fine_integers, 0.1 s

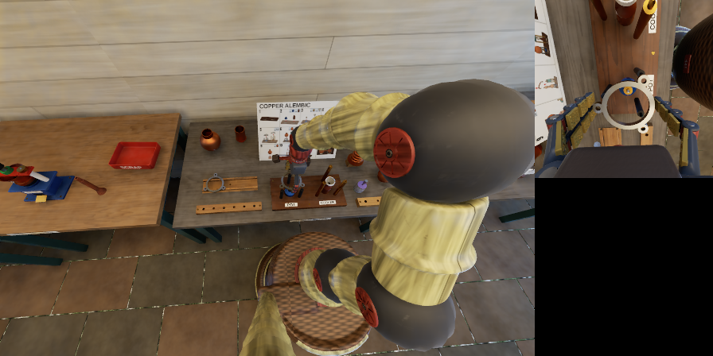R 413 54 142, 1 1 -100, -100 0 -1, 105. Base. Camera 38 187 872, 47 -3 -88, -6 -100 0
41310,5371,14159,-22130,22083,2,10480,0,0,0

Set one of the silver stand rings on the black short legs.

41236,4938,12694,-22189,22119,-83,10065,-7,1,-1
